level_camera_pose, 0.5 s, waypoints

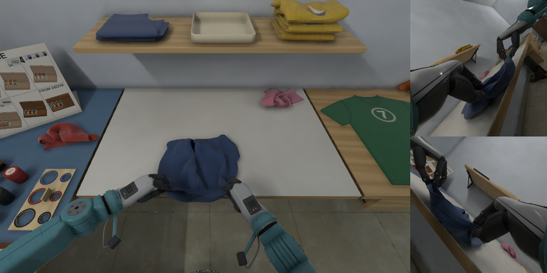R 68 545 254, -31 72 63, -31 -70 64, 0, tips 15 34 123, 22 48 125, 5 46 124. L -122 547 260, 53 74 41, -59 67 -45, 0, tips 16 -36 125, 21 -50 126, 5 -48 126. Base. Head 0 50. Camera 606, 0 76 65, 100 0 0
R517636314469572563469430564000t500500500i500500500m500500500 L470637315553574541441567455000t500500500i500500500m500500500 B500500500 E500500

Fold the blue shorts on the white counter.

R519624323467571562467429562000t502521492i496484492m500495497 L472623323554571545445570455000t503475489i498518492m500508495 E500499
